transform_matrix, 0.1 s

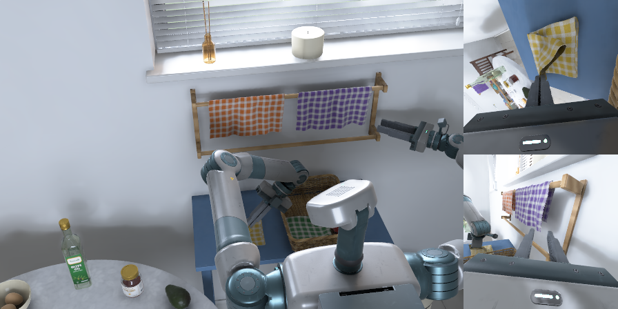R 760 -343 339, 59 81 4, 81 -59 0, 35. L 591 179 82, -19 70 -69, -11 -71 -69, 2. Base. Camera -752 311 1364, 81 -5 -58, -10 -99 -5
right matrix: -0.023 0.809 0.588 0.760 -0.032 -0.588 0.808 -0.343 0.999 -0.001 0.040 0.339; gripper: 0.035
left matrix: 0.976 -0.112 -0.185 0.591 0.051 -0.711 0.701 0.179 -0.210 -0.694 -0.689 0.082; gripper: 0.002
base: 0.000 0.000 0.000

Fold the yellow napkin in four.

right matrix: -0.022 0.809 0.588 0.761 -0.032 -0.588 0.808 -0.343 0.999 -0.001 0.039 0.339
left matrix: 0.975 -0.116 -0.189 0.593 0.047 -0.726 0.686 0.168 -0.216 -0.678 -0.703 0.070; gripper: 0.000
